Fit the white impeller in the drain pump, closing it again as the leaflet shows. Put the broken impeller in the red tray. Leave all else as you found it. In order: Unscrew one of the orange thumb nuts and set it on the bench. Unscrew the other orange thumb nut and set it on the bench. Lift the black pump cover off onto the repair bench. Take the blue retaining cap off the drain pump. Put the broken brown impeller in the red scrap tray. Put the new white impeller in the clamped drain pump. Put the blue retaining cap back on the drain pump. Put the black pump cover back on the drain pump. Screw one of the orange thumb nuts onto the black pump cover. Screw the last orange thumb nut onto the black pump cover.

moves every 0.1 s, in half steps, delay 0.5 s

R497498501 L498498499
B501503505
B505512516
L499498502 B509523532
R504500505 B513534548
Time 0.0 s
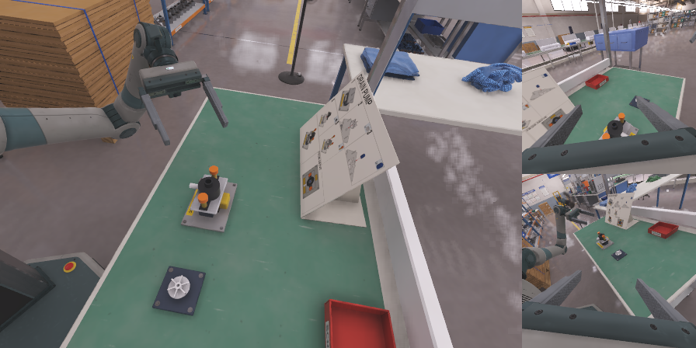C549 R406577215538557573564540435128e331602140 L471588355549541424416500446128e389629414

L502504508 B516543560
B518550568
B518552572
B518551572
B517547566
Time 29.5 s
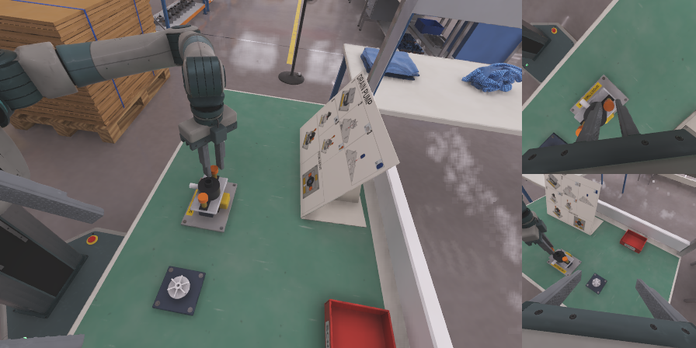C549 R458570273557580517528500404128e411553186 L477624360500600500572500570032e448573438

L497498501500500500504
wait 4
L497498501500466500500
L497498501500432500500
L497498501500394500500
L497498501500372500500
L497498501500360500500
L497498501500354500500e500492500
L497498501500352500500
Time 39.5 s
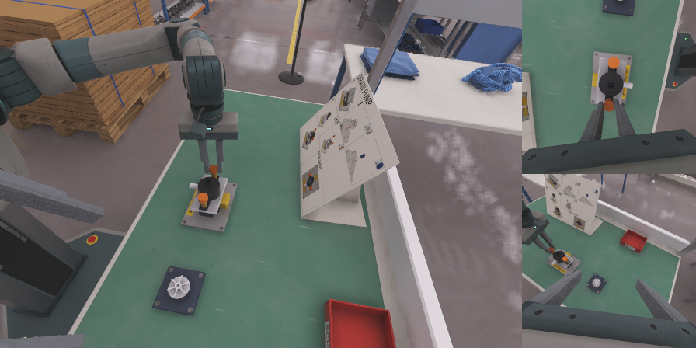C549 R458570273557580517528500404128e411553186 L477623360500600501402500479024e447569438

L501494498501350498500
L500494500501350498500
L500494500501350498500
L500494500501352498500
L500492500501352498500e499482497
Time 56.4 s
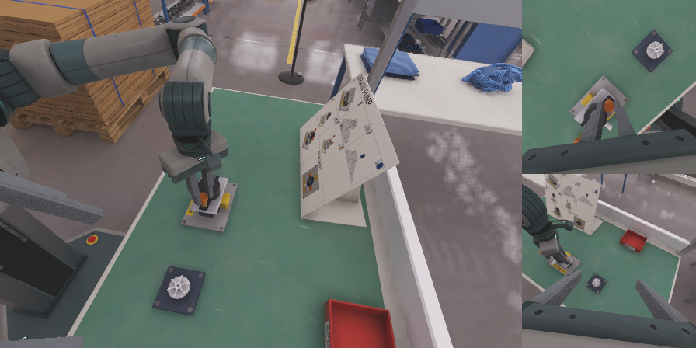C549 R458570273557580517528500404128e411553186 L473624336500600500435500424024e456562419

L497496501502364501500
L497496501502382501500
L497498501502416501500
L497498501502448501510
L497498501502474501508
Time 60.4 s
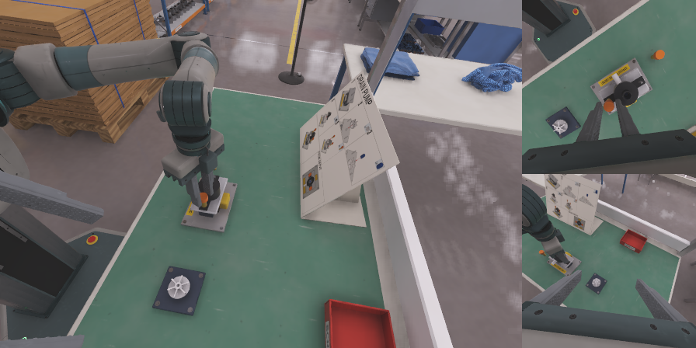C549 R458570273557580517528500404128e411553186 L473624336500600500561500579032e457570418

L497498501500500500488
hold
L499498502500500500493
hold
hold
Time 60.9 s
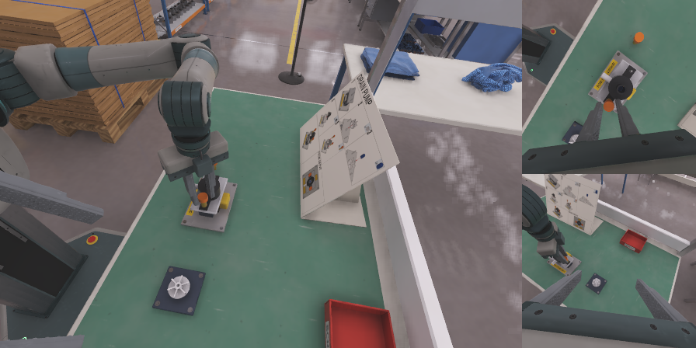C549 R458570273557580517528500404128e411553186 L473624336500600500582499557032e457571418

hold
L499498502498468499500
L499498502498432499500e498492503
L499498502500394500500
L499498502500372500500
L499498502500358500500
L499498502500354500500
L499498502500352500500e498488503
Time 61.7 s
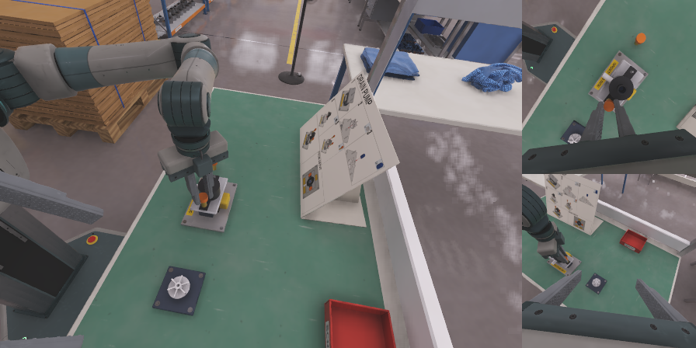C549 R458570273557580517528500404128e411553186 L473624336500600500577500563024e457571418

L499498502500352500500
L499498502500352500500
L499498502498352499500
L499498502498352499500e498486499
L499498502500350500500
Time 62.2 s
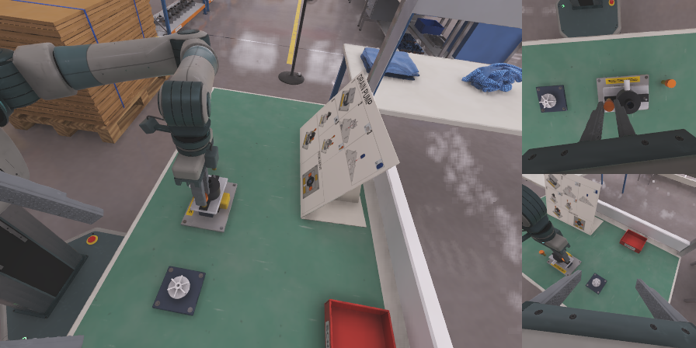C549 R458570273557580517528500404128e411553186 L473624336500600500497500600024e457569418

L499498502500350500500
L499498502500350500500
L499498502500352500500e498484499
L499498502500352500500
L499498502500352500500
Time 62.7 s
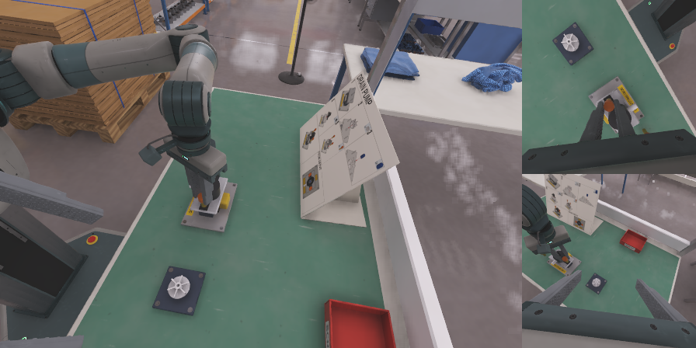C549 R458570273557580517528500404128e411553186 L473623336500600500412500548024e457566419

L499498502500352500500
L499498502500352500500
L499498502500352500500e497480496
L499498502500352500500
L499498502500350500500
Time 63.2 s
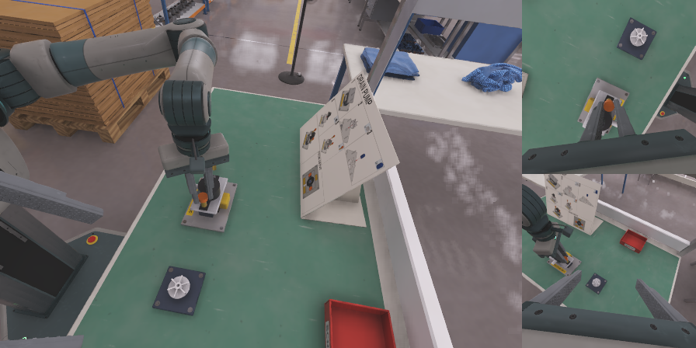C549 R457570273557580517528500404128e411553186 L473623336500600500415500448024e456563419

L499498502500350500500
L499498502500354500500
L499498502500366500500
L499498502500384500500e497480496
L499498502500416500500
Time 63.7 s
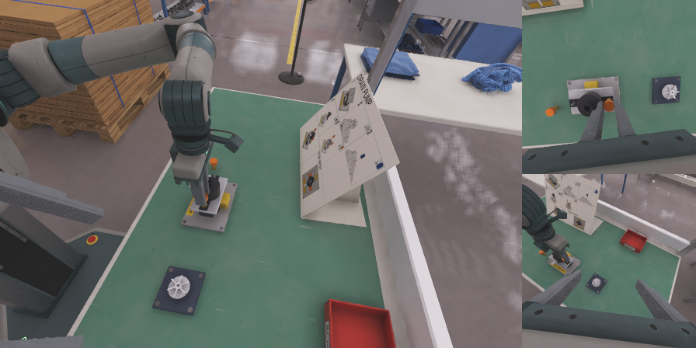C549 R457570273557580517528500404128e411553186 L473623336500600500502500400024e455560419

L499498502500448500510
L499498502502474501508
hold
hold
hold
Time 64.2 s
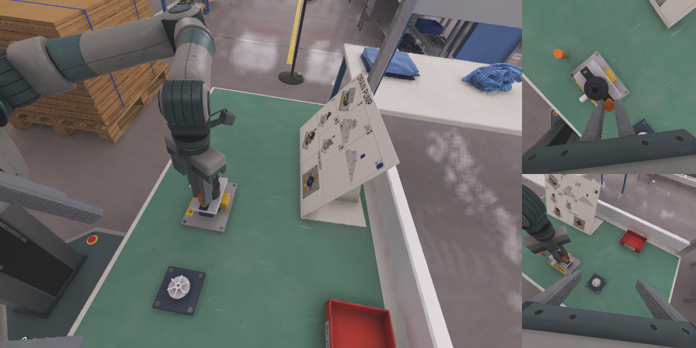C549 R458570273557580517528500404128e411553186 L473623336500600499582500443024e455557419

hold
hold
hold
L497498501498532499500
L497498501498568499500
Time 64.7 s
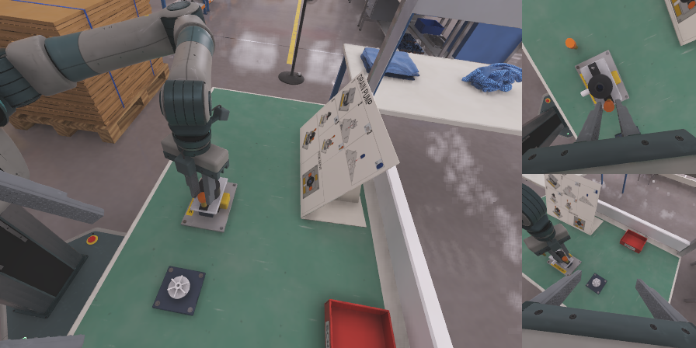C549 R458570273557580517528500404128e411553186 L473623336500600500591500458032e455555419

L497500501500606500500
L498498499501628498500
L498500499501640498500
L497498501500646500500e505518496
L497498501500648500500
L499498502500648500500
L499498502500648500500
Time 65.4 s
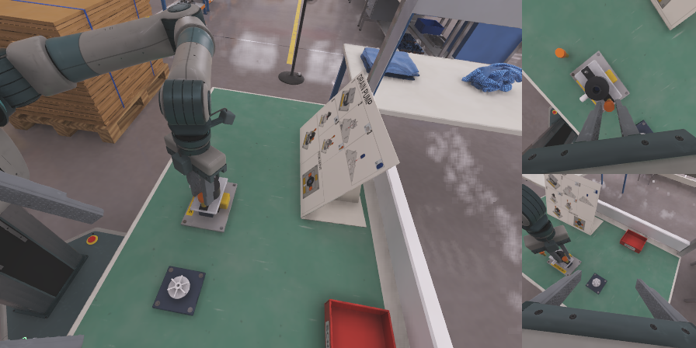C549 R458570273557580517528500404128e411553186 L473623336500600500575500433032e455556419

L500498500500648500500
L498498499500650500500e504516497
L497500501500650500500
L497500501500648500500
L497498501500648500500
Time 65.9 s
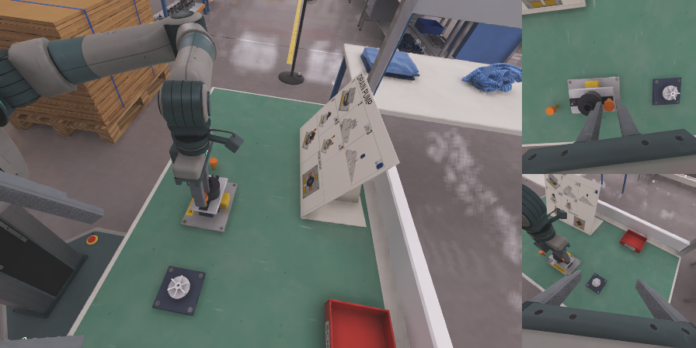C549 R458570273557580517528500404128e411553186 L473623336500600500483500401032e456560419

L497498501500648500500e503516499
L497498501500648500500
L497498501500648500500
L498498499500648500500
L498500499500648500500e503512495
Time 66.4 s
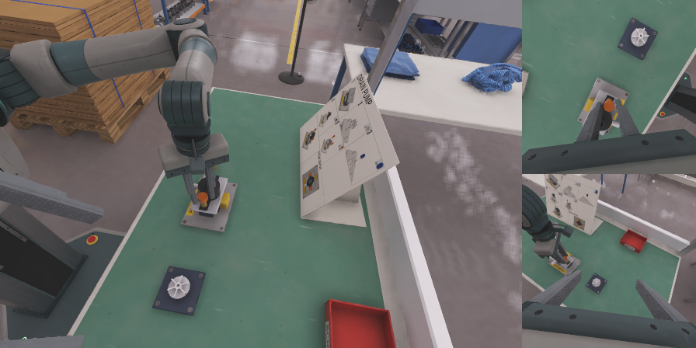C549 R458570273557580517528500404128e411553186 L473623336500600500406500465032e456564419

L497500501500648500500
L499498502500650500500
L499498502500650500500
L499498502500648500500
L498498499500646500500
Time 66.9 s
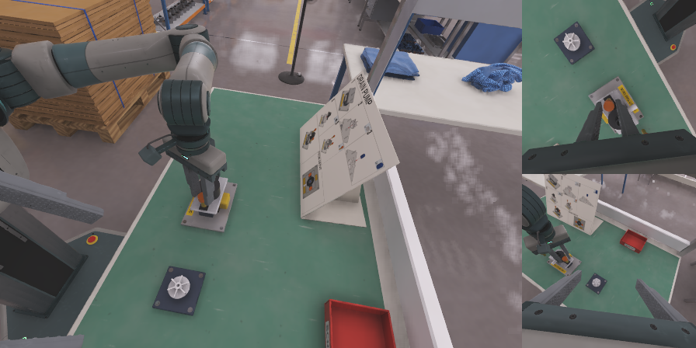C549 R458570273557580517528500404128e411553186 L473623336500600500423500564032e457567419

L497498501501634498500e502508497
L497498501501616498500
L499498502501584498500
L499498502500552500500
L498498499500526500500
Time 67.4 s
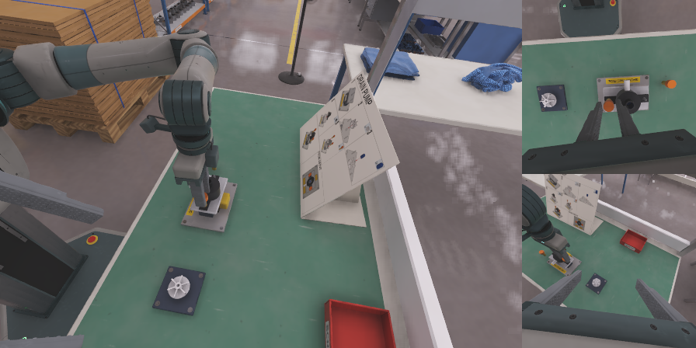C549 R458570273557580517528500404128e411553186 L473623336500600500517500599032e457569419

L498498499
hold
L497498501500500500488
hold
hold
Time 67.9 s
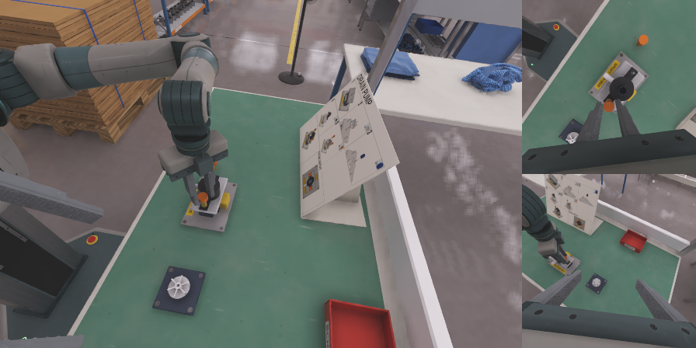C549 R458570273557580517528500404128e411553186 L473623336500600500579500561032e457571418

L499498502500500500493
hold
hold
hold
hold
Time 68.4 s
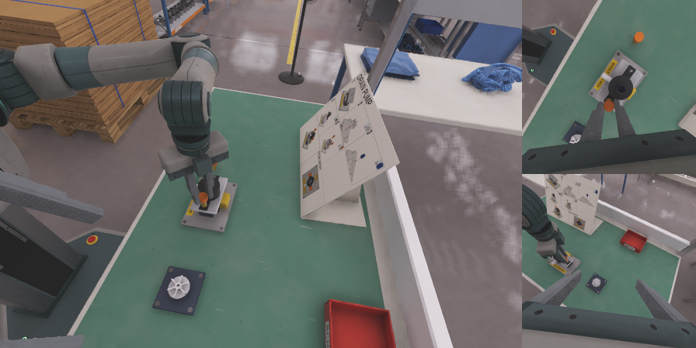C549 R457570273557580517528500404128e411553186 L473623336500600500582500557024e457571418

L499498502500466500500
L499498502500432500500
L499498502500394500500
L497498501500372500500e498486503
L497498501500360500500
L497498501500354500500
L497498501500352500500
L497498501500352500500
L497498501500352500500
L497498501500352500500e498486503
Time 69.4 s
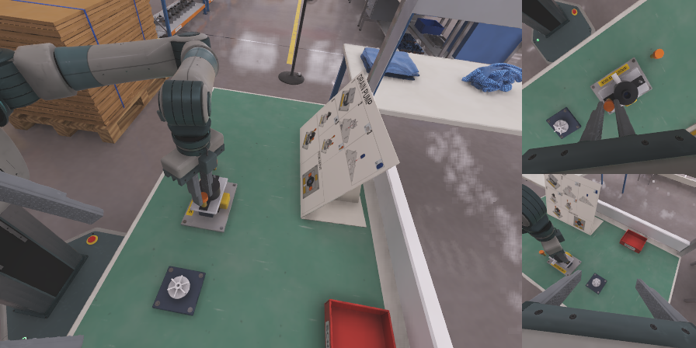C549 R458570273557580517528500404128e411553186 L473623336500600500546500589024e457570418

L497498501500350500500
L497498501500350500500
L497498501500352500500
L497498501500352500500
L497498501500352500500e497484501
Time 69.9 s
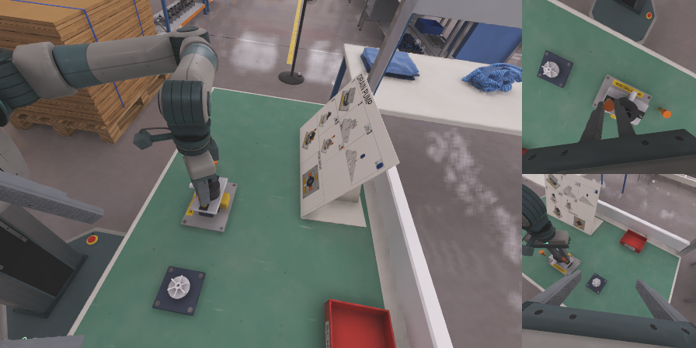C549 R458570273557580517528500404128e411553186 L473623336500600500448500585024e457568419

L499498502500352500500
L499498502500352500500
L499498502500350500500
L499498502500350500500
L499498502500350500500e497482501
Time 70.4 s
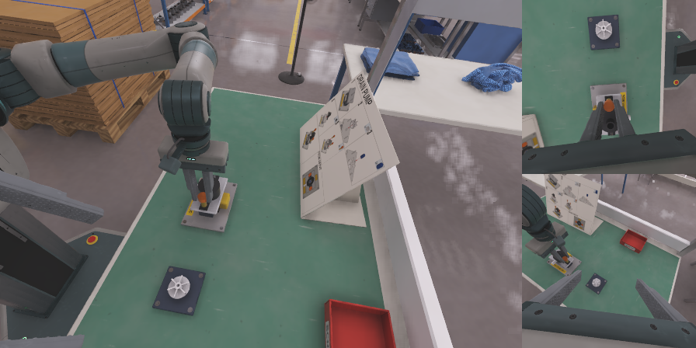C549 R458570273557580517528500404128e411553186 L473623336500600500400500497024e456565419

L499498502500352500500
L499498502500352500500
L499498502500352500500
L499498502500354500500
L499498502500366500500
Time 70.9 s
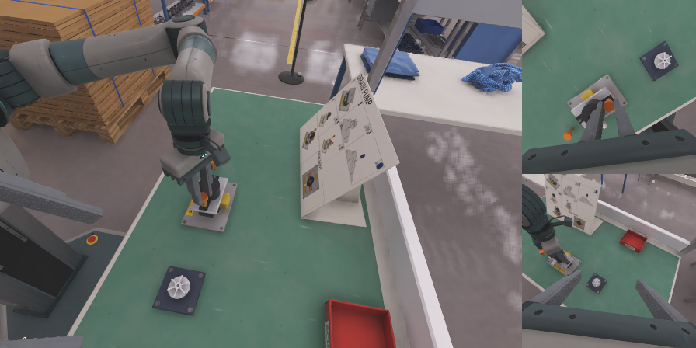C549 R457570273557580517528500404128e411553186 L473623336500600500452500412024e456561419

L499498502500382500500e497482496
L499498502500416500500
L499498502500448500510
L499498502500474500508
hold
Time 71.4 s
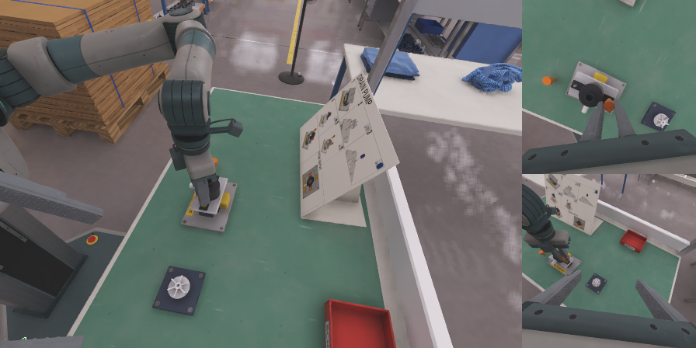C549 R458570273557580517528500404128e411553186 L473623336500600500552500414024e455558419

hold
hold
hold
L498498499501534498500
L498498499501568498500
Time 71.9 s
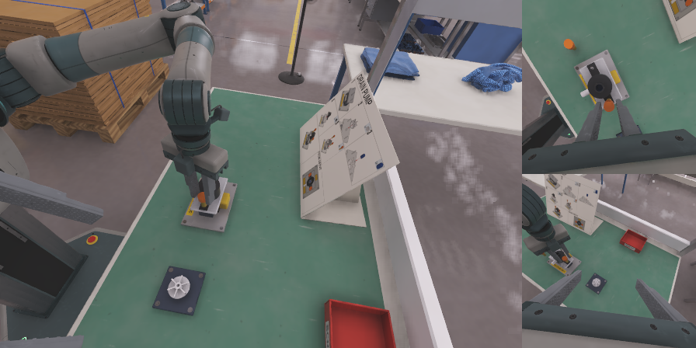C549 R458570273557580517528500404128e411553186 L473623336500600500590500457032e455555419

L498498499500606500500
L497498501500628500500
L497500501500642500500
L497500501500646500500e504516497
L497498501500648500500
L497498501500648500500
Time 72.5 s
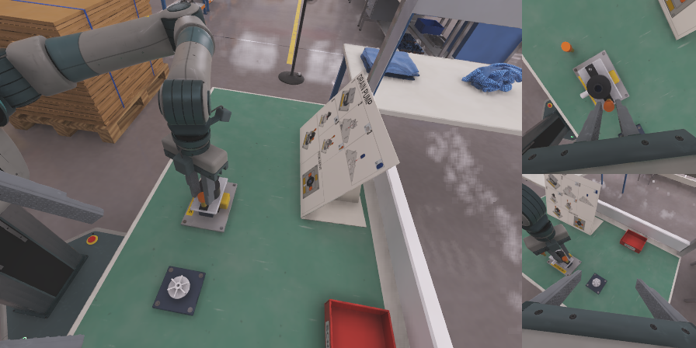C549 R458570273557580517528500404128e411553186 L473623336500600500584500446032e455556419

L497498501500648500500
L497498501500648500500
L500498500498648499500e503516499
L497498501500648500500
L497500501500648500500
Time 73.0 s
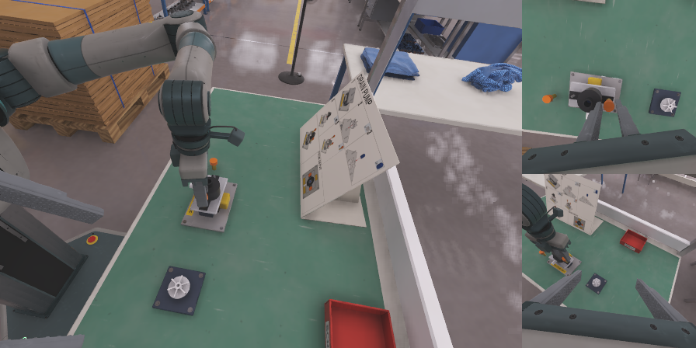C549 R458570273557580517528500404128e411553186 L473623336500600500504500400032e456559419

L497498501500650500500
L498498499500650500500
L499498502500648500500e503516499
L499498502500648500500
L499498502500648500500
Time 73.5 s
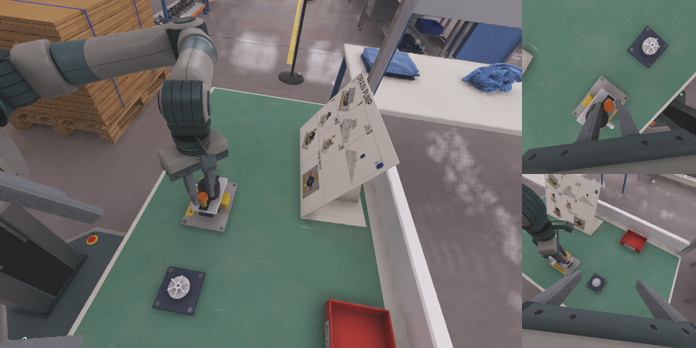C549 R458570273557580517528500404128e411553186 L473623336500600500416500446032e456563419

L497500501500648500500
L498500499500648500500e503512495
L498498499500648500500
L498498499500648500500
L497498501500648500500
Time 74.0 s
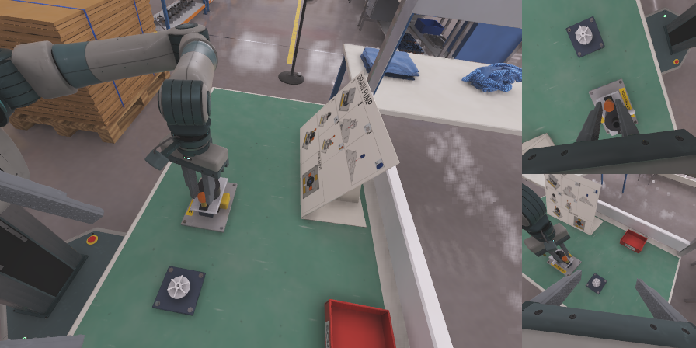C549 R458570273557580517528500404128e411553186 L473623336500600500411500546032e457566419

L497498501501646498500
L499498502501636498500
L499498502501618498500e501504498
L499498502500584500500
L497498501500552500500
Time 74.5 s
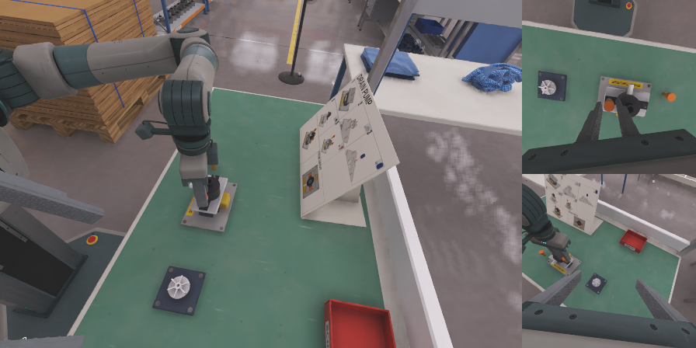C549 R458570273557580517528500404128e411553186 L473623336500600500496500600032e457569418

hold
hold
hold
L499498502500500500488
hold
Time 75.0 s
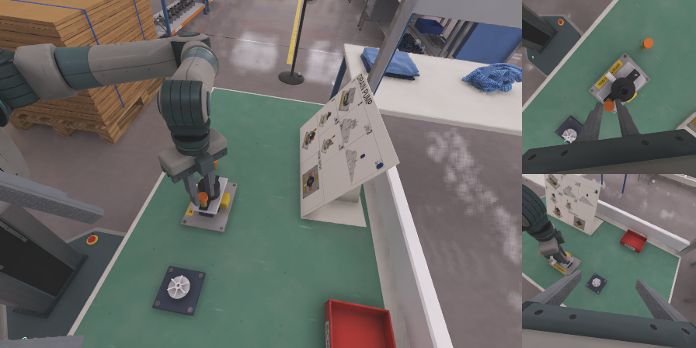C549 R458570273557580517528500404128e411553186 L473623336500600500575500566032e457570418

hold
L497498501500500500493
hold
hold
L498498499500454500504
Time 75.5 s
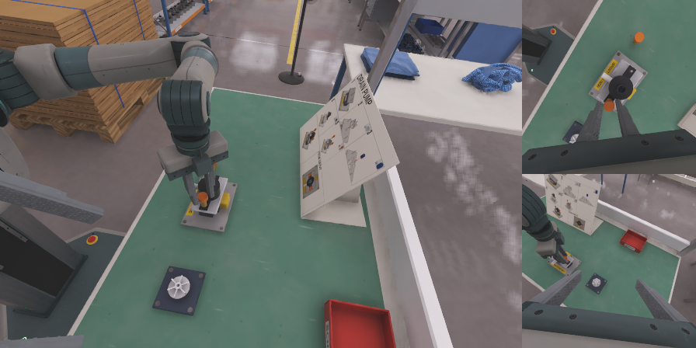C549 R458570273557580517528500404128e411553186 L473623336500600500582500557026e457570418

L498498499500408500500
L497498501500370500500
L497498501500358500500
L497496501500354500500
L497496501500352500500e498486503
L497496501500352500500
L497496501500352500500
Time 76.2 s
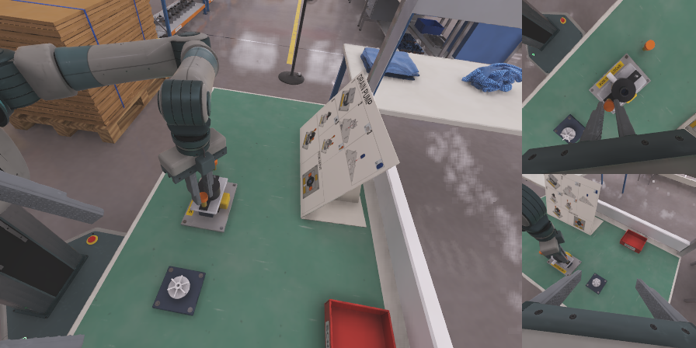C549 R458570273557580517528500404128e411553186 L473623336500600500562500578024e457570418

L497496501500352500500
L497496501500350500500
L497496501500350500500e498482499
L497496501500352500500
L497496501500352500500
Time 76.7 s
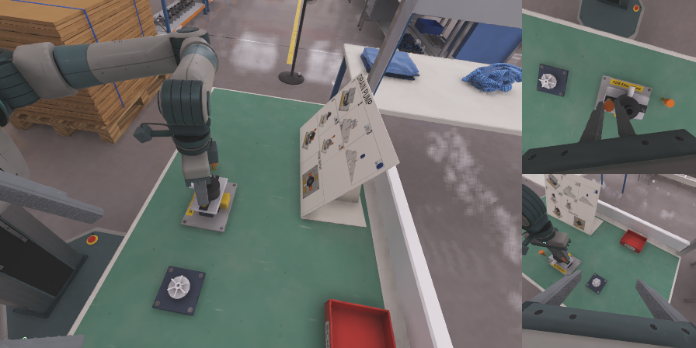C549 R458570273557580517528500404128e411553186 L473623336500600500465500594024e457568418

L497494501500352500500
L497494501500352500500
L497494501500352500500
L497494501500352500500e497482501
L497494501500350500500
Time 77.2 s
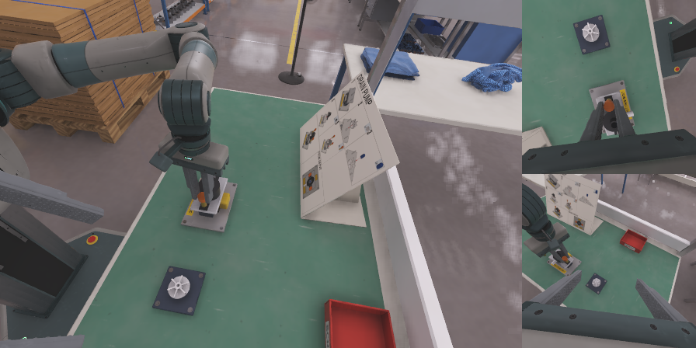C549 R458570273557580517528500404128e411553186 L473623336500600500401500517024e456565419

L497494501500350500500
L497494501500350500500
L497494501500352500500e497478496
L497494501500352500500
L497492501500352500500
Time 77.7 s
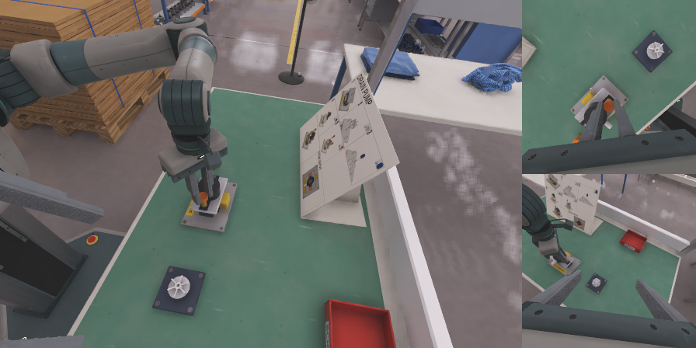C549 R458570273557580517528500404128e411553186 L473623336500600500436500423024e456562419

L497492501500352500500
L498494499500352500500
L500498500500358500500
L500500500500392500500e497484496
L499498502500434500500
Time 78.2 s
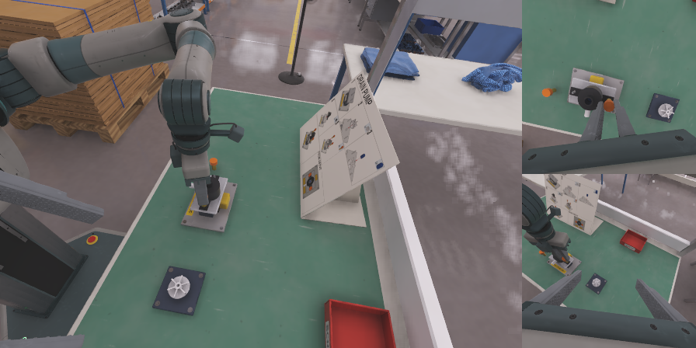C549 R458570273557580517528500404128e411553186 L473623336500600500535500406024e455558419

L497498501500470500500
hold
hold
hold
hold
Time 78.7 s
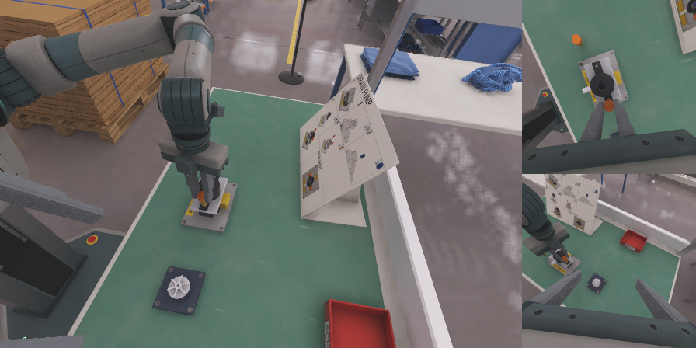C549 R458570273557580517528500404128e411553186 L473622336500600500596500472024e455555419

L497488501
L497476501500504500500
L497454501500518500500
L502436505500540500500
L510430531500570500500
L521436565500594500500
L534460599500604500500
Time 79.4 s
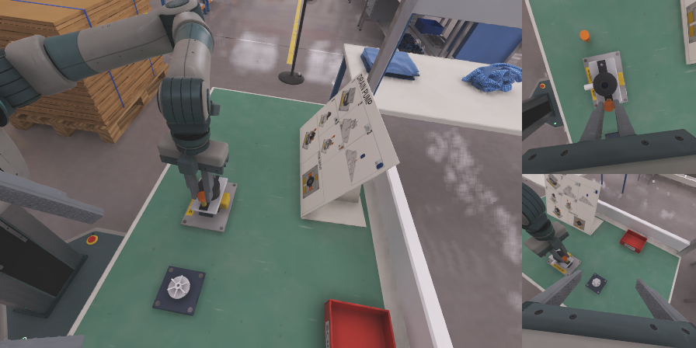C549 R458570273557580517528500404128e411553186 L473622336500600500598500480024e454553419

L542482622500606500500
L547502634501604498500
L548510636501604498500e459538587
L546520631501606498500e458536580
L544532623501610498500
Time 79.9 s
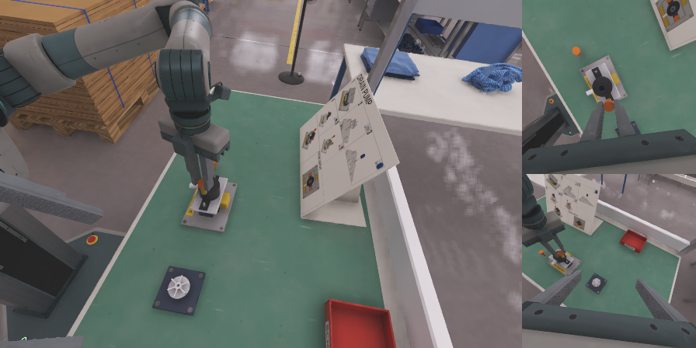C549 R457570273557580517528500404128e411553186 L474611340500600500587500450024e452550422

L534564599503614499500
L526594572501616498500
L512612541501608498500
L504612518501596498500
L499592506501572498500
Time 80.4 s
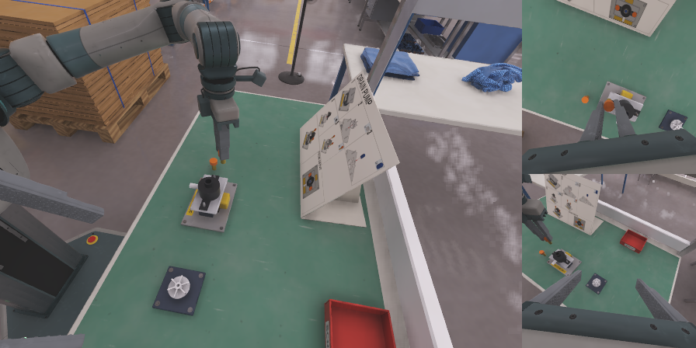C549 R458570273557580517528500404128e411553186 L484610366500600499530499405024e444557440

L498570499500552500500
L498546499500530500500e504520497
L498528499e500506500
L498514499e500500500
Le501502498
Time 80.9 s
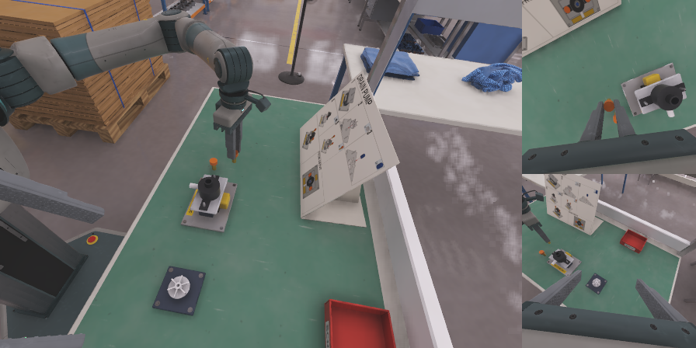C549 R458570273557580517528500404128e411553186 L489628380500600500455500411024e439569449

hold
hold
hold
L498498499
hold
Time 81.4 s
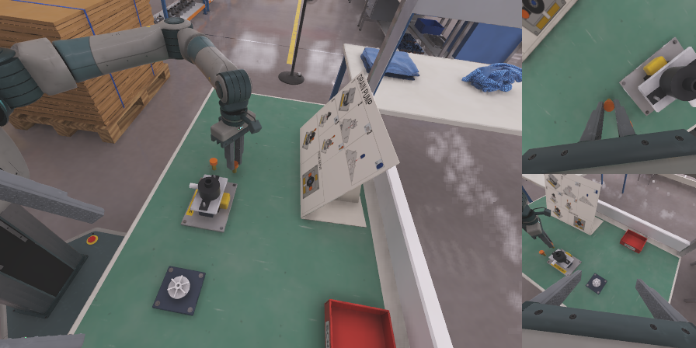C549 R458570273557581517528500404128e411553186 L489639380500600500436500424024e439573449

hold
L498498499500500500514
hold
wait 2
L497492501
L497476501
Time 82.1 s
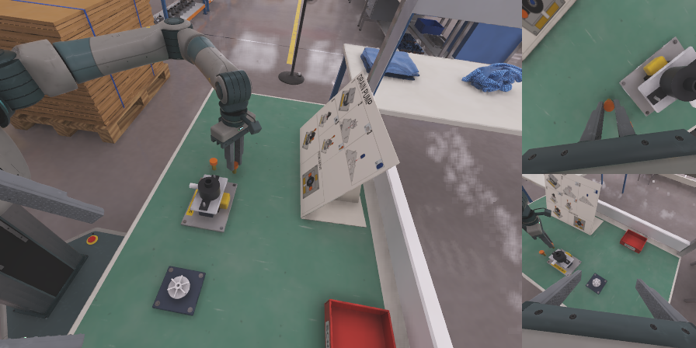C549 R458570273557580517528500404128e411553186 L489639380500600500436500424024e439573449

L498452499496500495500
L502424497489500487500
L500404484480500475500
L490394460471500466500
L474402431466500458538
L459428401464500457500
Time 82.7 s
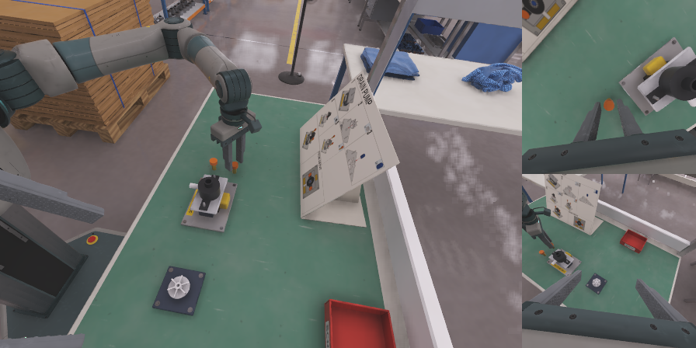C549 R458570273557580517528500404128e411553186 L489637380500600500436500424038e439572449

L447456381463500459500e484504516
L440474368464502462500e500508500
L445492378466502463500
L455520400468502464500
L470540431469502469500
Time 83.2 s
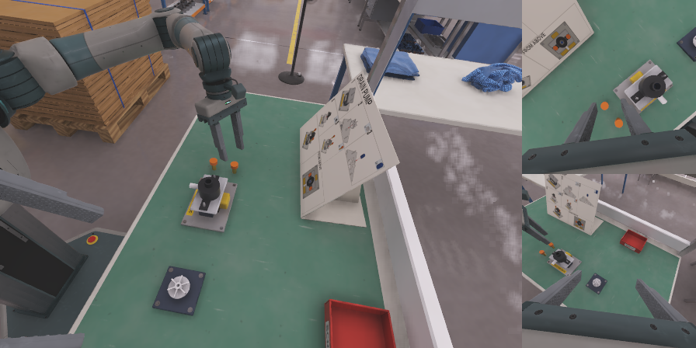C549 R457570273557580517528500404128e411553186 L488619373521597484436501423071e433568456

L483548461476502477500
L490544481484502487500
L495536493
L497526496497500496500
hold
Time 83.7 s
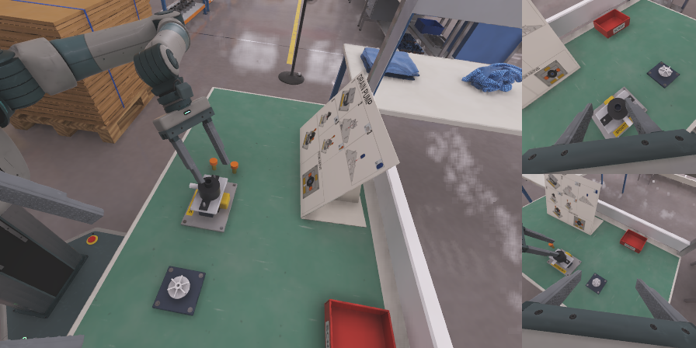C549 R458570273557580517528500404128e411553186 L478617350546581464436502423076e432571457

L498506499500500500476
L497502501500500500500
L497500501
hold
hold
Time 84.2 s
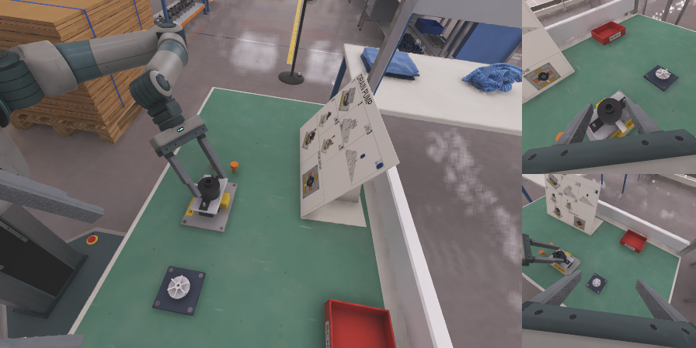C549 R458570273557580517528500404128e411553186 L477625346552574456435500424076e430580459

hold
L498490499500500500490
L498478499
L498466499500498500500
L499456502
L501442514502492501500e500464500
L503432531502488501500e489454508
L509446567501484503500
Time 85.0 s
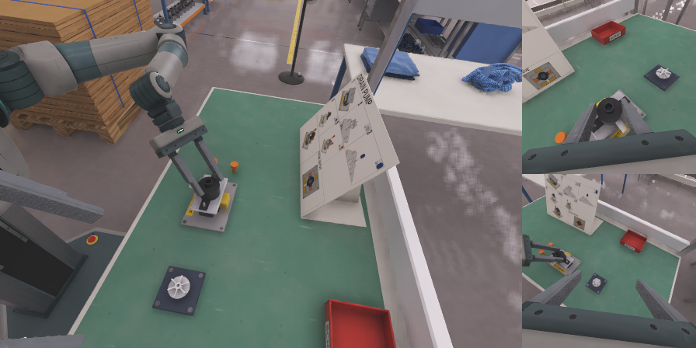C549 R458570273557580517528500404128e411553186 L477625346552574457436500424057e430580459

L514472599501482503500
L518496624501482503500
L519506634502482501500
L519510639502480501500
L519510639503480499500e392506563
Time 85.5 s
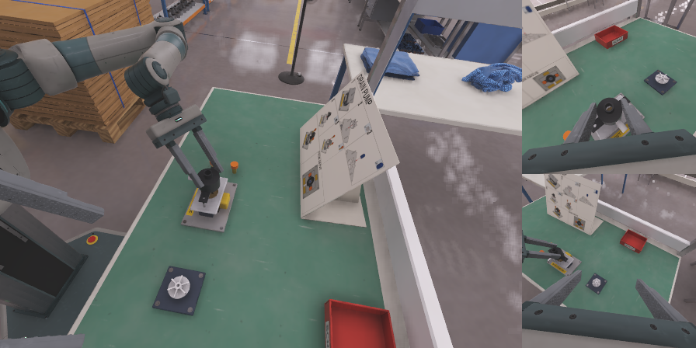C549 R458570273557580517528500404128e411553186 L477616348553574459438500421057e429575460

L518508636501480498500
L518508636501480498500
L518512636500480500500
L518522632500480500500
L515548609501480498500
